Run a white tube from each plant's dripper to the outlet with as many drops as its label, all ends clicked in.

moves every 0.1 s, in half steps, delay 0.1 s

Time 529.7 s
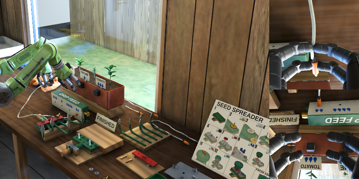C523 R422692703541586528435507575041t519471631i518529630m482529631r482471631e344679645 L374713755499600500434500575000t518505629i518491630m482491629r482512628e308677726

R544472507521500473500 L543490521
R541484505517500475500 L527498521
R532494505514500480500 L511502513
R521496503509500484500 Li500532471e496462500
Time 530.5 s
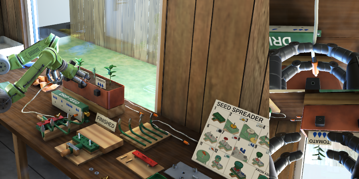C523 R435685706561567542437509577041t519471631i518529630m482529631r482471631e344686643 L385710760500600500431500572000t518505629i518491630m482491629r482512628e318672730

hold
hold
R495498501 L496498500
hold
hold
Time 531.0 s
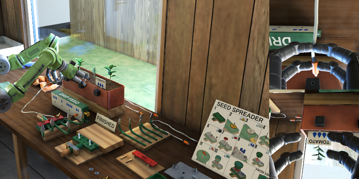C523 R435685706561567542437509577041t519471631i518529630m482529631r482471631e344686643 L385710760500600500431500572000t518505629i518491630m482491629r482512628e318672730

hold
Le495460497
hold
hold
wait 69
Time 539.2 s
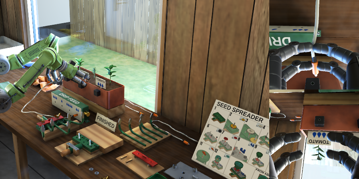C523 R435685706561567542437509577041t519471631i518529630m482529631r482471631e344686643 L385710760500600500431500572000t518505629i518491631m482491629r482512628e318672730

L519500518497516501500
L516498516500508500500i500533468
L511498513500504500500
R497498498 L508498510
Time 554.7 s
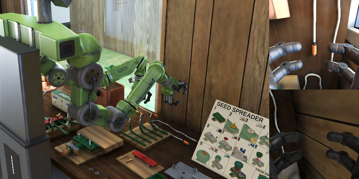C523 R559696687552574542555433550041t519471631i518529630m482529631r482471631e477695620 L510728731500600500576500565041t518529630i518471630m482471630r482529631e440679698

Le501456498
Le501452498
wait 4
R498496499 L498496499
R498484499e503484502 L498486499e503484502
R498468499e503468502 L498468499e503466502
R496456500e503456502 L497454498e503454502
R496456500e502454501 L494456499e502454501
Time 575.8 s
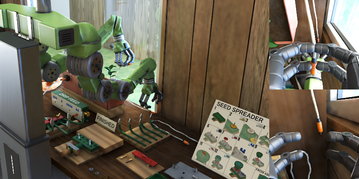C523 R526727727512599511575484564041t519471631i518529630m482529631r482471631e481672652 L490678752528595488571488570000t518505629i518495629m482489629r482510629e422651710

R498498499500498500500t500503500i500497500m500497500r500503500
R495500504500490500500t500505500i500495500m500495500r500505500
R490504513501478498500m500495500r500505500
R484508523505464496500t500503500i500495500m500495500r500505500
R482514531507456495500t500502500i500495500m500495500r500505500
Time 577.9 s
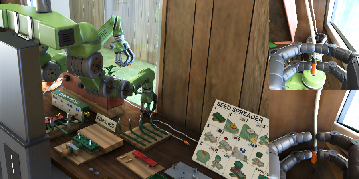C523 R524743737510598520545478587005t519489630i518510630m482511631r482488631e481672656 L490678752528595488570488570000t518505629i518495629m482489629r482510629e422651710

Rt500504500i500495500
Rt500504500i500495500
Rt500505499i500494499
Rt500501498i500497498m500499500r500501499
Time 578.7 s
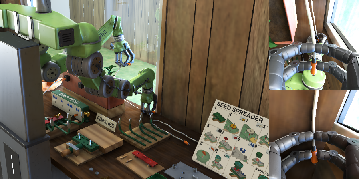C523 R524743737510598520545478587000t519492632i518507632m482511630r482488630e481672656 L490678752528595488570488570000t518505629i518495629m482489629r482510629e422651710

Rt500521482i500470472r500528478
Ri500469472m500472478r500529478
Ri500469471m500471477r500529477
Rt499522481i500468470m500471476r500530476
R499500497m500470475r500530475
Rt500523480i500467469m500470474r500531474
Ri500467468m500469474
Rt500523479i500466467m500469473r500532473
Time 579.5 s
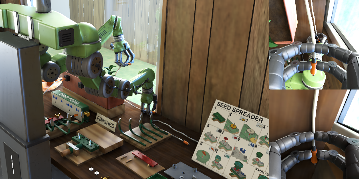C523 R524743737510598520545478587000t518493632i518507632m482511630r482488630e481672656 L490678752528595488570488570000t517505629i518495629m482489629r482510629e422651710

R498498496t500524478i500466466m500468472r500532472
R495494493r500533472
R489488487
R481484477494500503500i500465465
R473482470487500506500r500533471
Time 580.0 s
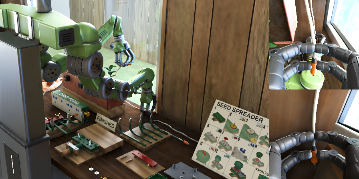C523 R523742735510598519545478587000t518493632i518507632m482511630r482488630e480674655 L490678752528595488570488570000t517505629i518495629m482489629r482510629e422651710

R470486464481500509500m500467471
R468494460477500512500
R472502465480500511500
R478508471485500510500
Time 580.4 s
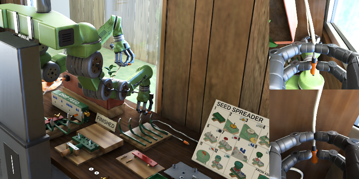C523 R517740728504600507546491588000t518493632i518507632m482511630r482488630e479673655 L490678752528595488570488570000t517505629i518495629m482489629r482510629e422651710

R484512479t500525477
R489512487496500502500t500524478
R493508492t500517484i500473476m500474480r500526480
R499504495t500503494i500492491m500491493r500510493
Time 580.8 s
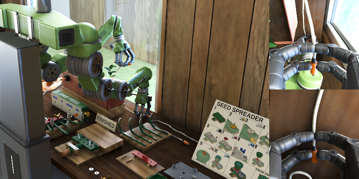C523 R513743724500600500546500589000t518493632i518507632m482511630r482488631e479673655 L490678752528595488570488570000t517505629i518495629m482489629r482510629e422651710

Rt500491498i500508497m500504499r500496499
R502506497t500490499i500511499m500507500r500494500
R502504497t500489501i500513501m500508501r500493501
R502502497t500496500i500507501m500505501
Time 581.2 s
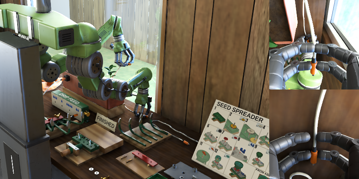C523 R513744724500600500546500589013t518485630i518514630m482515630r482485630e479673655 L490678752528595488570488570000t517505629i518495629m482489629r482510629e422651710

R500500496t500499500i500502500r500499500
Rt500501500m500499500
Ri500499500m500499500r500501500
Rt500504500i500498500m500498500r500502500
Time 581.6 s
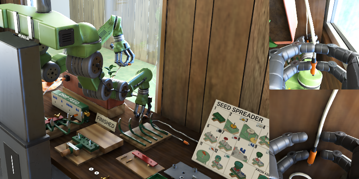C523 R514745724500600500546500589020t518482630i518518630m482518630r482482630e479673655 L490678752528595488570488570000t517505629i518495629m482489629r482510629e422651710

Rt500505500i500495500m500495500r500505500
hold
R499500497t500503500i500495500m500495500r500505500
Rt500503500i500495500m500495500r500505500
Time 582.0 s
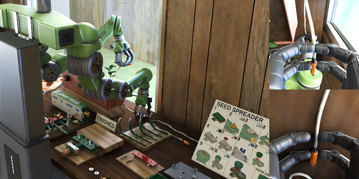C523 R514745724500600500546500589011t518487630i518514630m482513630r482486630e479673655 L490678752528595488570488570000t517505629i518495629m482489629r482510629e422651710

Ri500495500m500500501r500499500
R499500497t500503500i500495500m500501500r500499500
Rt500503500i500495500
Rt500504500i500495500
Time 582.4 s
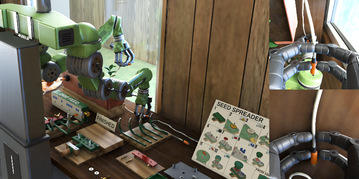C523 R514745724500600500546500589003t518490630i518509631m482513630r482486630e479673655 L490678752528595488570488570000t517505629i518495629m482489629r482510629e422651710

Rt500504500i500495500
Rt500502499i500499499
Rt500509493i500486490m500486492r500514492
Rt500517486i500474479m500474482r500526482
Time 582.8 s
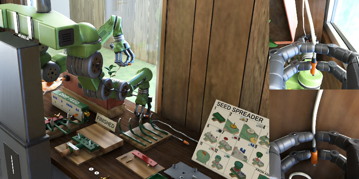C523 R514744724500600500546500589002t518491631i518509631m482513630r482486630e479673655 L490678752528595488570488570000t517505629i518495629m482489629r482510629e422651710

Rt500522480i500467468m500468472r500532472
Ri500467470m500470475r500531474
Rt500521482
hold
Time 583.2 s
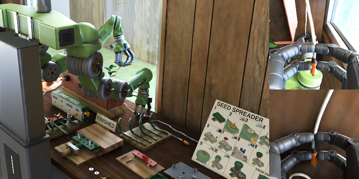C523 R514745724500600500546500589000t518493629i518508630m482509628r482489628e479673655 L490678752528595488570488570000t517505629i518495629m482489629r482510629e422651710

Rr500531475
hold
hold
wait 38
R500488496 L503484499
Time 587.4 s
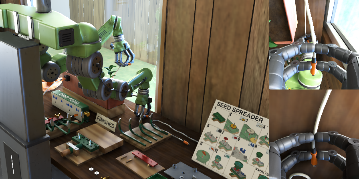C523 R514745724500600500546500589000t518493629i518507630m482510628r482489628e479673655 L490678752528595488570488570000t517505629i518495629m482489629r482510629e422651710

R503472495 L506468501501500498500
R507452495 L508452502506500494500
R511434493 L511444502511498490500
R516412488501500498500 L513436501516496484500
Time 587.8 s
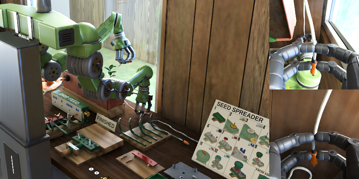C523 R515740723500600500546500589000t518493629i518507630m482510628r482489628e479673654 L491673753529595489570486570000t517505629i518495629m482489629r482510629e423648710

R522398483503500495500 L514432499522496478500
R530394473507500488500 L517432494524496475500
R535396467510500483500 L523434488524494475500
R542400460510498478500 L527438481523494476500
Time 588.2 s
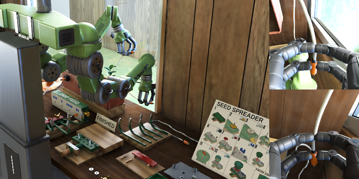C523 R519720720504600504546495589000t518493629i518507630m482510628r482489628e480670651 L495659753543590504565466568000t517505629i518495629m482489629r482510629e423649708

R549406457510494478500 L530446476520490477500
R554412451507480476500 L529460475505476475500
R556416447503464474500 L524472475491462476500
R556418447500456472500 L521478475483456474500
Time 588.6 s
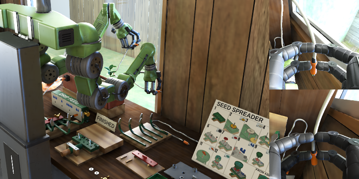C523 R528702713517598512541482589000t518493629i518507630m482510628r482489628e479668644 L501649750555581518554449567000t517505629i518495629m482489629r482510629e425653704

R557418445498454471500 L521482473480456475500
R556418444498454468500 L523482469475456476500
R552418442496456467500 L522482466469456477500
R550416441494458466500 L520484465464456479500
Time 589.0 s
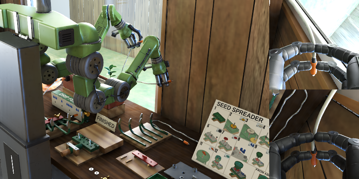C523 R541685702532593520507476597000t518493629i518507630m482510628r482489628e480666636 L506644745562574526521452585000t517505629i518495629m482489629r482510629e427658700

R547416439493458468500 L516486461462456482500
R542418436490460466500 L510486459461456484500
R535418432489462463500 L506488457459456483500
R530416429489462463500e499482462 L497490457460456481500
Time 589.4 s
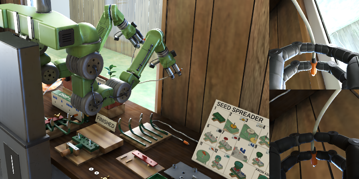C523 R552667690545584529471483594000t518493629i518507630m482510628r482489628e482663629 L511641738564572528485476596000t517505629i518495629m482489629r482510629e431658697

R527418430487464467500e507484467 L490494457462456482500
R522426434483468474500e521480480 L485498461465460484500
R518438446481472482500e528478491 L487502467469466486500
R513452461485480489500e525476496 L488500477476474490500
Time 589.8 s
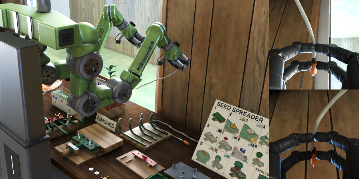C523 R559648674556574536443504582000t518493629i518507630m482510628r482489628e483660622 L510640728564571528451510587000t517505629i518495629m482489629r482510629e432660693

R507472476490488494500e517484498 L490500485482482494500
R502486489 L491500492490490497500
hold
hold
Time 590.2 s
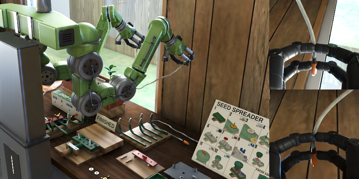C523 R562641668557574536435513575000t518493629i518507630m482510628r482489628e487657621 L508640724564572528440524576000t517505629i518495629m482489629r482510629e431661691

hold
hold
hold
L497498501
R495500501 L496498502
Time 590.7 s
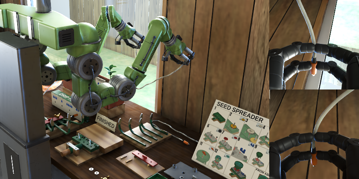C523 R562641668557574536435513575000t518493629i518507630m482510628r482489628e487657621 L508640724564572528440524576000t517505629i518495629m482489629r482510629e431661691

hold
hold
hold
R498498499
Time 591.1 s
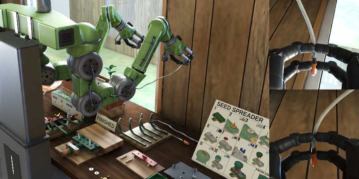C523 R562642669557574536435513575000t518493629i518507630m482510628r482489628e487657621 L508640725564572528440524576000t517505629i518495629m482489629r482510629e431661691

hold
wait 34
B495501500
B484504500
B472508500
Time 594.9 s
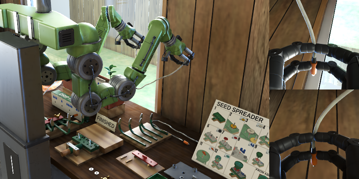C523 R561642668556574536435513575000t518493629i518507629m482510628r482489628e486657621 L508641725564572527440524576000t517505629i518495629m482489629r482510629e431661691

B460512500
B451514500
B443516501
R494496499 B439517501
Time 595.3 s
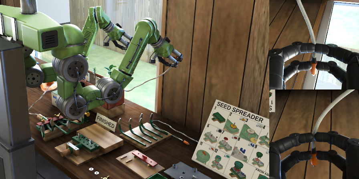C523 R544641659557574536435513575000t518493629i518507629m482510628r482489628e472657613 L490640715564572528440524576000t517505629i518496629m482489629r482510629e416661683

B437518500
B437518500
B440517500
B445515500
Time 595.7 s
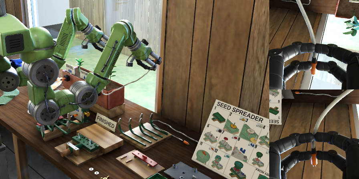C523 R523641648557574536435513575000t518493629i518507629m482510628r482489628e448657601 L469640704564572528440524576000t517505629i518496629m482489629r482510629e392661671

B452514500
B461511500
B472508500
B485504500
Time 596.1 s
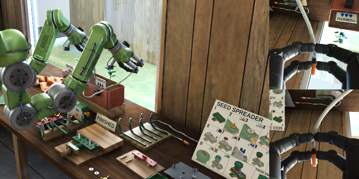C523 R501641637557574536435513575000t518493629i518507629m482510628r482489628e429657591 L447639693564571528440524576000t517505629i518495629m482489629r482510629e373661661

B495504500
B500511500
B501523500
B500536500
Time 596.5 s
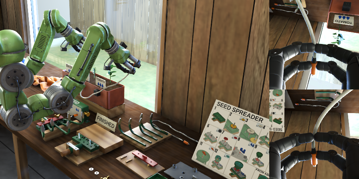C523 R500642637556574536435513575000t518493629i518507629m482510628r482489628e424657590 L446640693563572528440523576000t517505629i518495629m482489629r482510629e368661660

B499547501
B498556501
B498561500
B499563500
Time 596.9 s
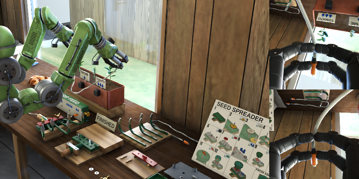C523 R483641653557574536435513575000t518493629i518507629m482510628r482489628e411657604 L429640709564572528440524576000t517505629i518495629m482489629r482510629e355661674

B500561500
B500556500
B499549500
B499540500
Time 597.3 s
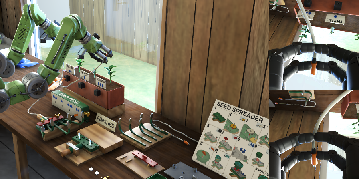C523 R466642672557574536435513575000t518493629i518507629m482510628r482489628e393657622 L412640728564572528440524576000t517505629i518495629m482489629r482510629e337661692

B500529500
Lm500531474 B500516500
hold
hold
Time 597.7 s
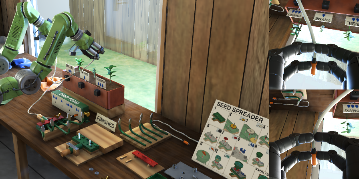C523 R457641679557574536435514575000t518493629i518507629m482510628r482489628e384657631 L403640735564571528440525576000t517505629i518495629m482489629r482510629e328661701

hold
hold
hold
hold
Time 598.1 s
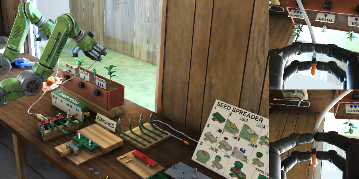C523 R460642678556574536435513575000t518493629i518507629m482510628r482489628e384657631 L406640733564572528440524576000t517505630i518495629m482489629r482510629e328661701

hold
hold
hold
hold
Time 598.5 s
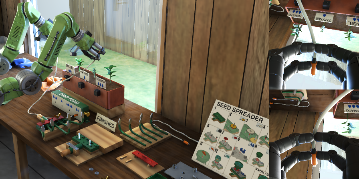C523 R458641679557574536435513575000t518493629i518507629m482510628r482489628e384657631 L405640735564572528440524576000t517505630i518495629m482489629r482510629e328661701

hold
Rt501522482
hold
hold
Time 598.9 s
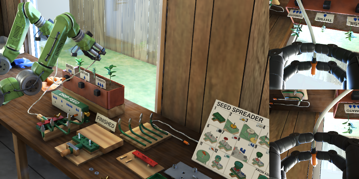C523 R459642678557574536435513575000t519493630i518507630m482510628r482489628e384657631 L405640734564572528440524576000t517505630i518495629m482489629r482510629e328661701

Rm500470475
hold
hold
hold
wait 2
